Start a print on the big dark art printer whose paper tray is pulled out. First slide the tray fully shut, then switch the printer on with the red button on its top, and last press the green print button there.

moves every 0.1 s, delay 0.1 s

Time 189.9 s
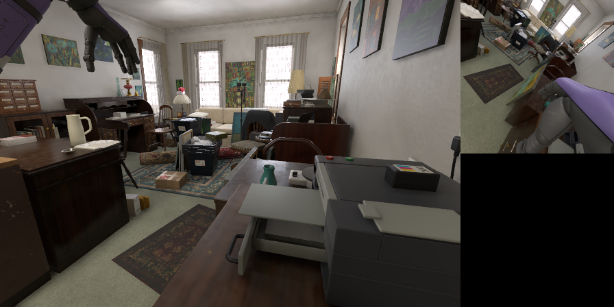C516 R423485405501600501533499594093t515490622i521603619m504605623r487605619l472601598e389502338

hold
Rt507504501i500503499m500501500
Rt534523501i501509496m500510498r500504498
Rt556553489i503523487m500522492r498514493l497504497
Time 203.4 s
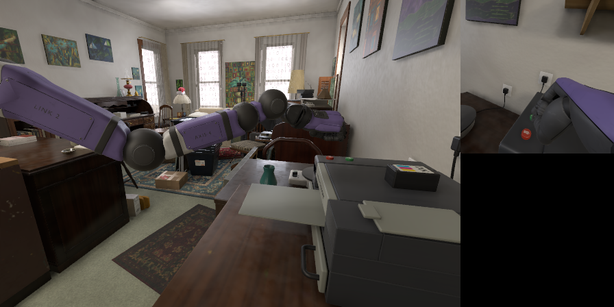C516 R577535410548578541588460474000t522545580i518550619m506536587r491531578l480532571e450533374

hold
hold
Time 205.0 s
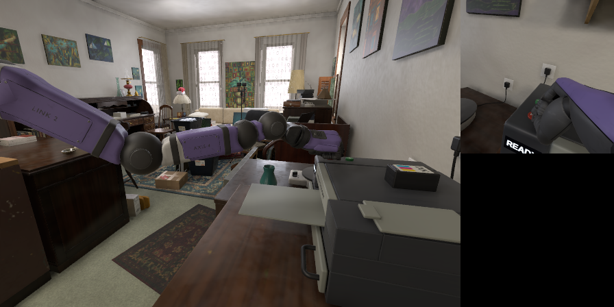C516 R578549411548578541588459474000t522545580i518549619m506536587r491531578l480532571e449535373

R500497500i500499500
R504488499i500499500
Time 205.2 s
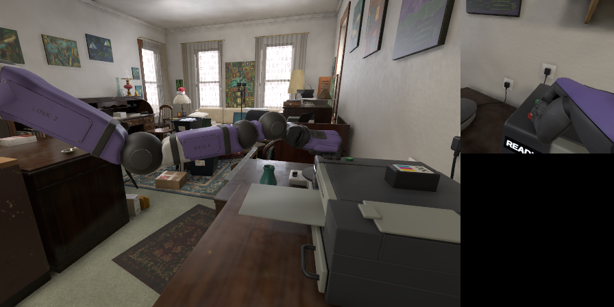C516 R577549411548578541588460474000t522545580i518550619m506536587r491531578l480532571e449535374

R511479497i500498499
R523480494i500499500
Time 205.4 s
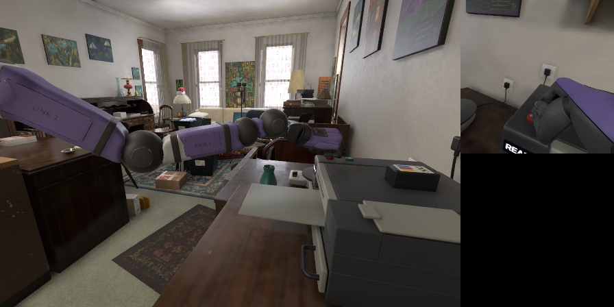C516 R580544411548578541588460474000t522545580i518548619m506536587r491531578l480532571e451533374

R532487492i500501500
R530498492
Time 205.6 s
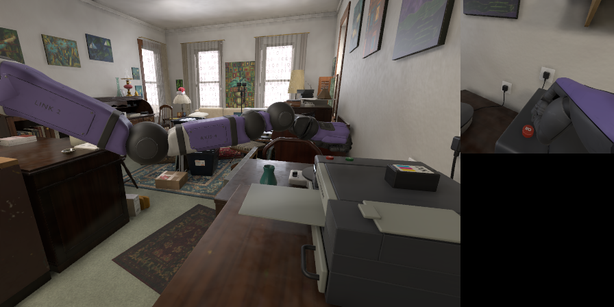C516 R587542409548578541588460474000t522545580i518549619m506536587r491531578l480532571e456525373

R520506494
R508508497
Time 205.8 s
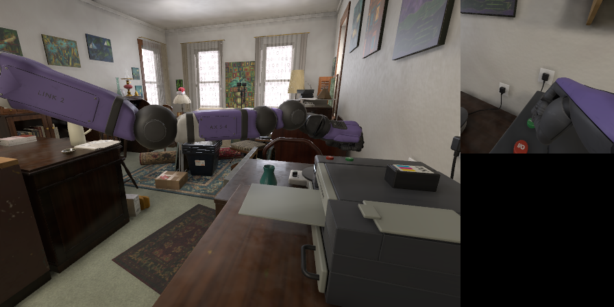C516 R590544408547578541588460475000t522545580i518550619m506536587r491531578l480532571e460517372

hold
hold
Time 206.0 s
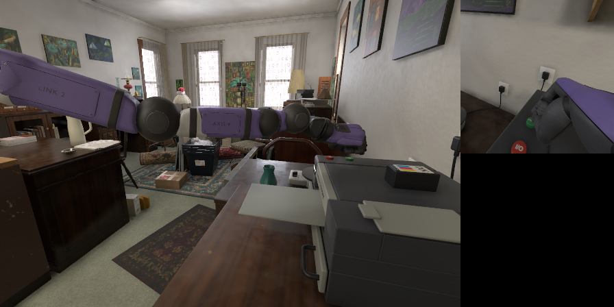C516 R590544407547578541588460474000t522545580i518550619m506536587r491531578l480532571e460516372

hold
R500505501
R500510500
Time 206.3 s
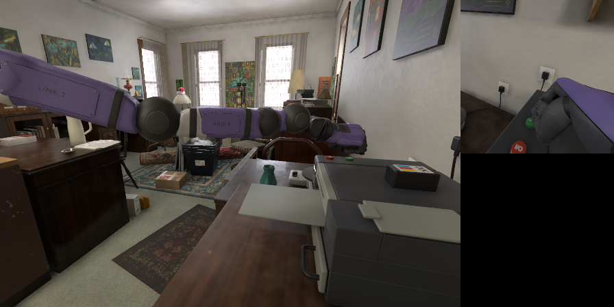C516 R590544407548578541588460474000t522545580i518550619m506536587r491531578l480532571e460516372

R500512500
R500510500
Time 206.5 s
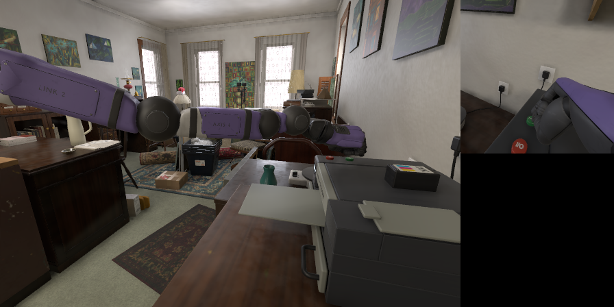C516 R590547407547578541588460474000t522545580i518550619m506536587r491531578l480532571e460515372

R500508500
R500508500
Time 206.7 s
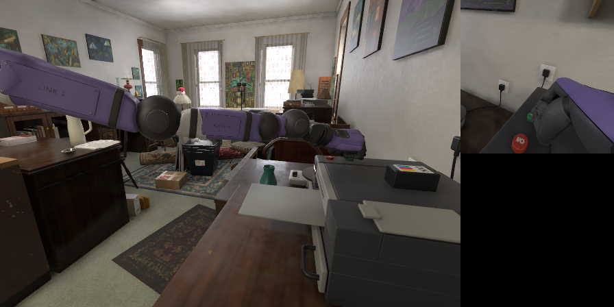C516 R591548407548578541588460474000t522545580i518550619m506536587r491531578l480532571e461515372

R500507500
R499506500
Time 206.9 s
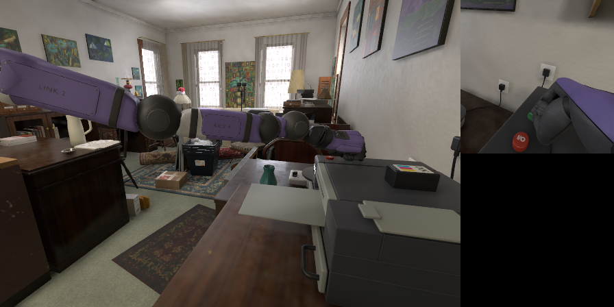C516 R591549407548578541588459474000t522545580i518549619m506536587r491531578l480532571e461514372

R499502500
R498498500
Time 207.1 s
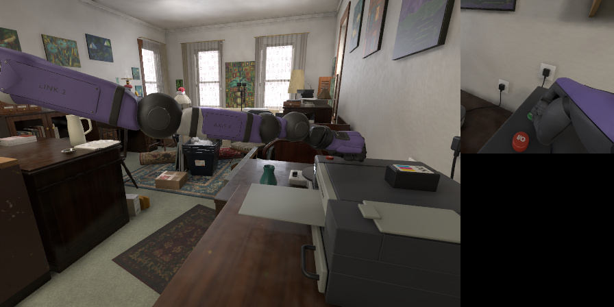C516 R591549407548578541588459474000t522545580i518549619m506536587r491531578l480532571e461514372

R499492500
R499488500
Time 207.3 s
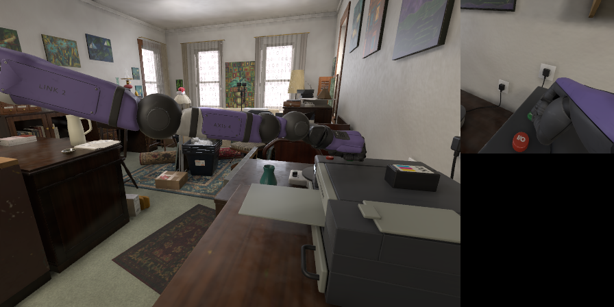C516 R591548407548578541588460474000t522545580i518550619m506536587r491531578l480532571e461515372

R500485500
R500487500
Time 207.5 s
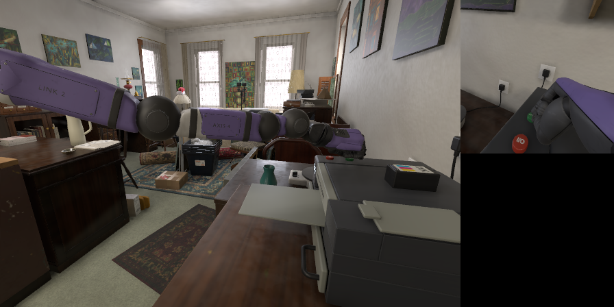C516 R591545407548578541588460474000t522545580i518550619m506536587r491531578l480532571e460516372

R500493500
hold
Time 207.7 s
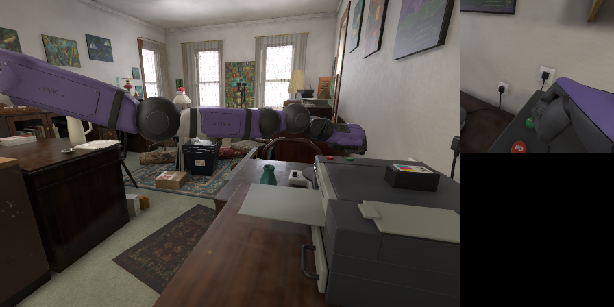C516 R590543407548578541588460474000t522545580i518550619m506536587r491531578l480532571e460516372

hold
hold
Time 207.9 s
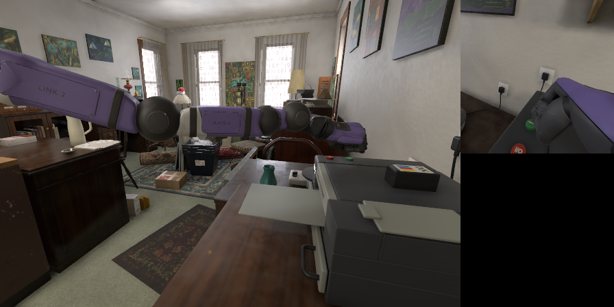C516 R591543407548578541588460474000t522545580i518550619m506536587r491531578l480532571e460515372

R495489502499501498500
R488477504499502496500
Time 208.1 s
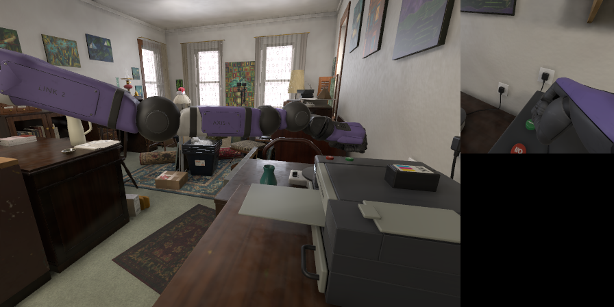C516 R590543407548578541588460474000t522545580i518550619m506536587r491531578l480532571e460517373

R477468507499502495500
R470466508499502497500
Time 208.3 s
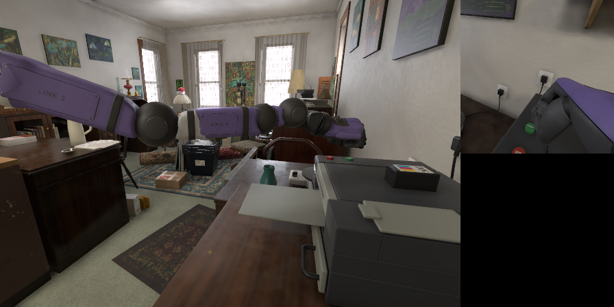C516 R588537408551577539586457473000t522545580i518550619m506536587r491531578l480532571e456524374

R463466510
R458470512
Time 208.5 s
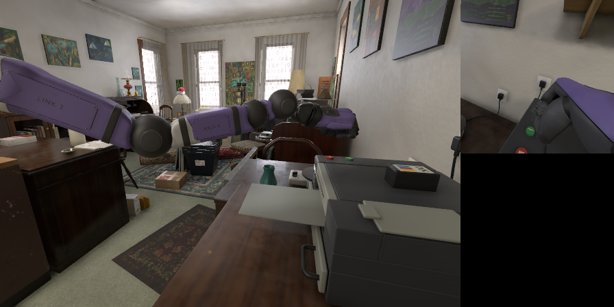C516 R581530410553576538585455473000t522545580i518550619m506536587r491531578l480532571e452530376

R456478512500499502500
R459485511501498504500
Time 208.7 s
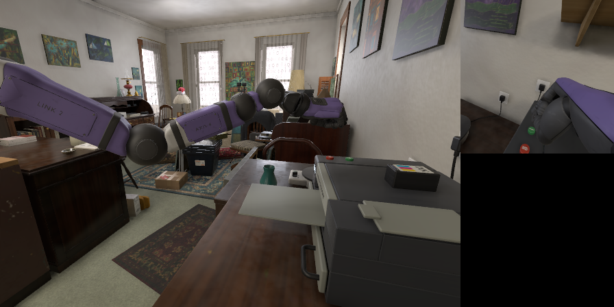C516 R572524413553576538585455473000t522545580i518550619m506536587r491531578l480532571e448534378

R467489509501497504500
R476493507501498504500
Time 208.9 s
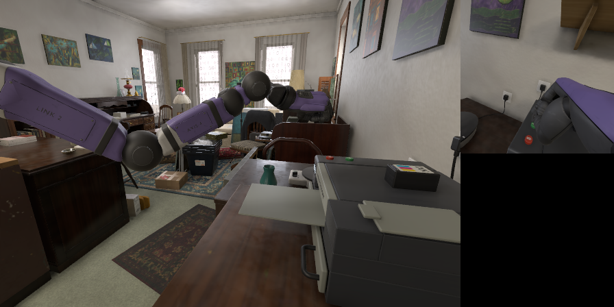C516 R563521416550577540587458474000t522545580i518550619m506536587r491531578l480532571e445537380

R487497504
R495499502
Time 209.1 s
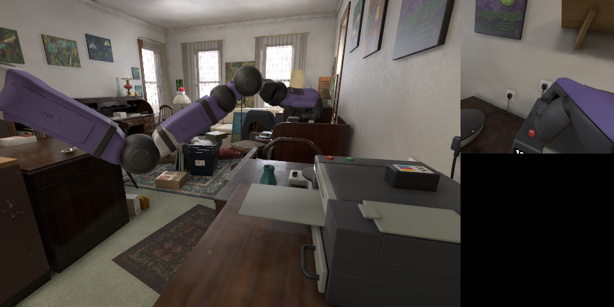C516 R559520417548578541588460474000t522545580i518550619m506536587r491531578l480532571e444538381

hold
hold
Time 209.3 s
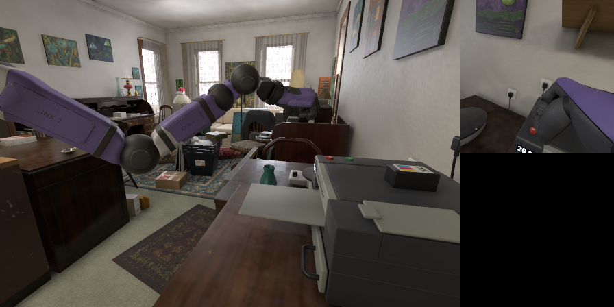C516 R559520417548578541588460474000t522545580i518550619m506536587r491531578l480532571e444538381

hold
Rt499500502i500503501
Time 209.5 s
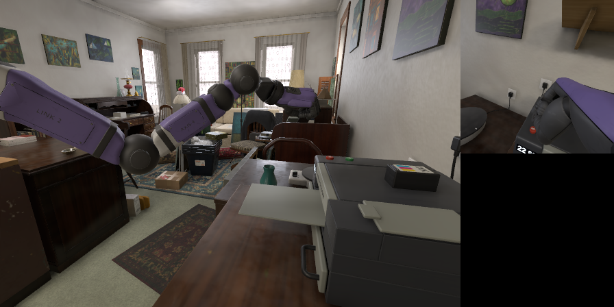C516 R559520417547578541588460474000t522545580i518550619m506536587r491531578l480532571e444538381

Rt498497515i499516503m499505510r500501505l500500501
Rt496479535i500535504m498521526r498512526l498505514
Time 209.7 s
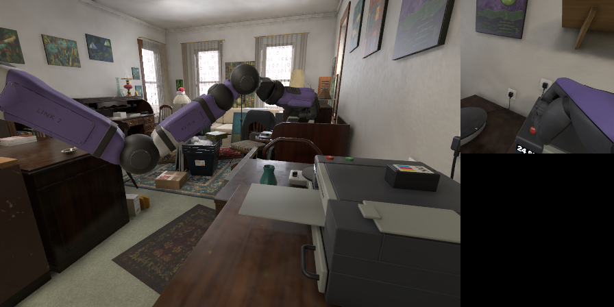C516 R559520417547578541588460474000t522545581i518552620m506536588r491532578l480532571e444538381

Rt495458538i502544500m497550534r497536541l495524531
Rt495449526i504532498m499559525r495563535l492549531
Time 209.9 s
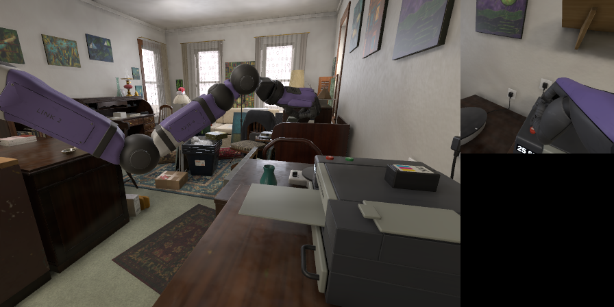C516 R559520417547578541588460474010t519536605i517574624m505548606r491537595l479534579e444538381

Ri504521496m500548510r498556517l492560514
Ri502510497m500524500r501535502l497543500
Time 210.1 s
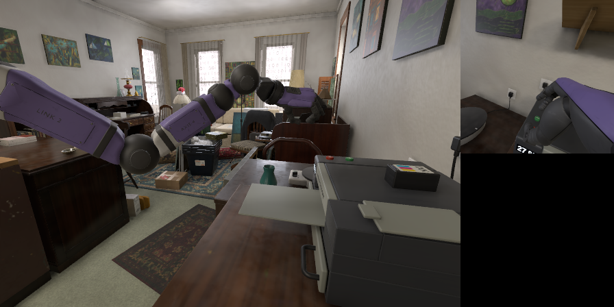C516 R559520417547578541588460474086t515496623i521598621m504596624r486588623l472577606e444538381

Rm500509499r501515497l500521494
Rr500509498l501510495
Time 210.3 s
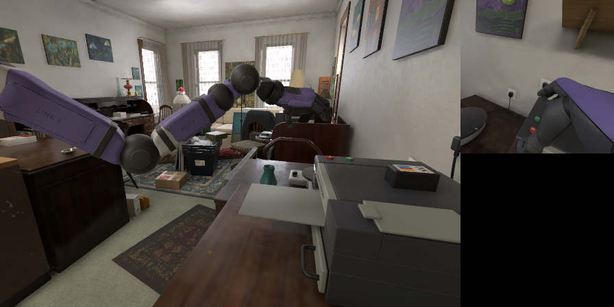C516 R559520417547578541588460474093t515491623i521602619m504603623r487598622l471594602e444538381

Rr500506498
hold
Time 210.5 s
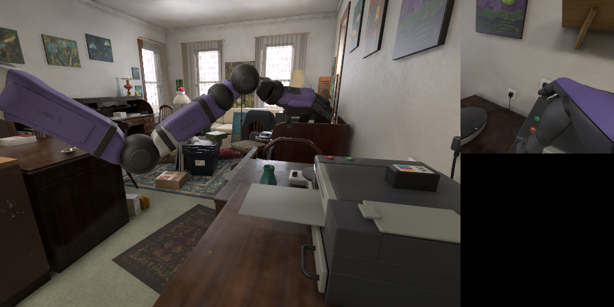C516 R559520417547578541588460474093t515490622i521603619m504605623r487605620l472601599e444538381

hold
hold
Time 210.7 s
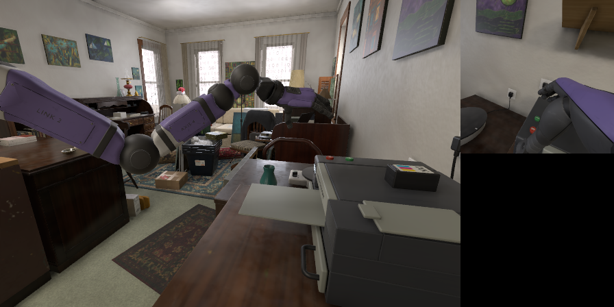C516 R559520417547578541588460474093t515490622i521603619m504605623r487606620l472601598e444538381

hold
hold
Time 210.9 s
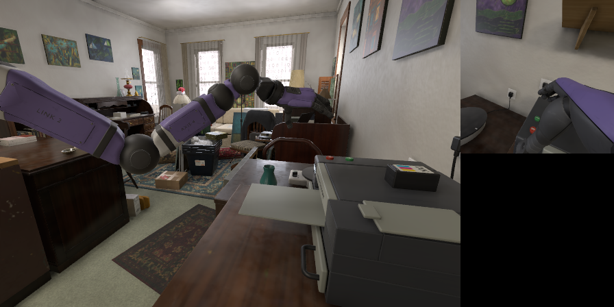C516 R559520417547578541588460474093t515490622i521603619m504605623r488606620l472602598e444538381

hold
hold
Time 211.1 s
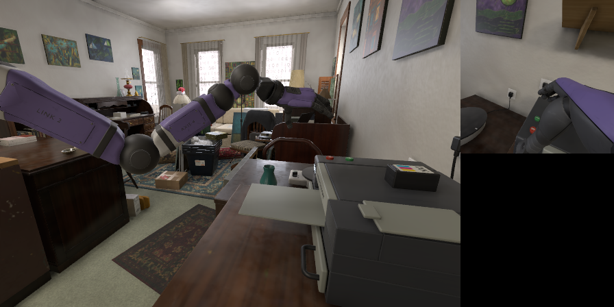C516 R559520417547578541588460474093t515490622i521603619m504605623r488606620l472602598e444538381

hold
hold
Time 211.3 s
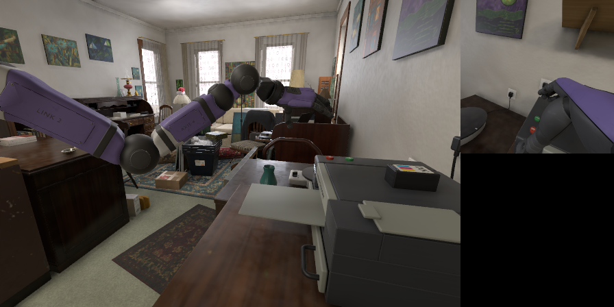C516 R559520417547578541588460474093t515490622i521603619m504605623r488606620l472602598e444538381

hold
hold
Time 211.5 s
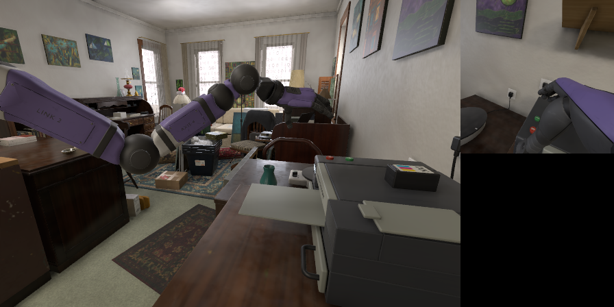C516 R559520417547578541588460474093t515490622i521603619m504605623r488606620l472602598e444538381

done
